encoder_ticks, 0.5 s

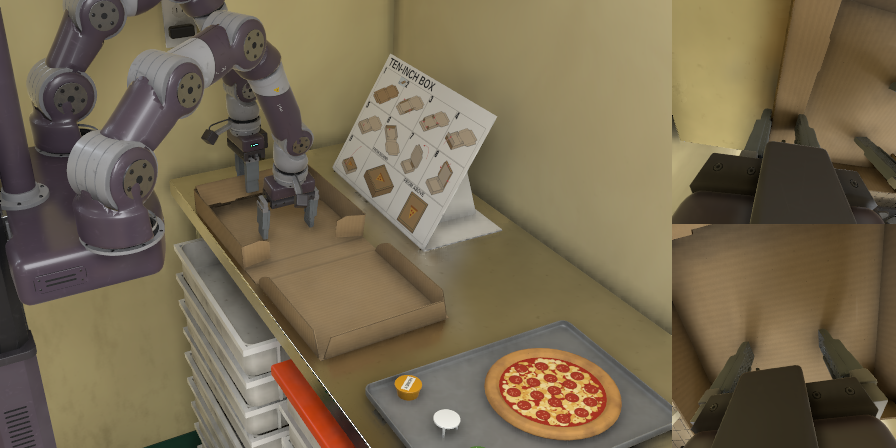R joints -29 52 16 85 26 23 -86, 443 64 907, 0 20 -98, 100 2 0, 94. L joints 6 31 32 96 1 21 -5, 423 224 940, -1 -1 -100, 3 -100 1, 36. Torso joints 807. Base. Camera -162 -1365 1788, 39 78 -49, 89 -45 0
1723,2644,2231,3016,2347,2313,1065,94,2114,2404,2414,3144,2059,2283,1992,36,807,0,0,2048

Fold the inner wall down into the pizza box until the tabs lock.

1725,2616,2184,2970,2356,2419,1080,2,2117,2393,2424,3162,2056,2265,1991,36,806,0,0,2048
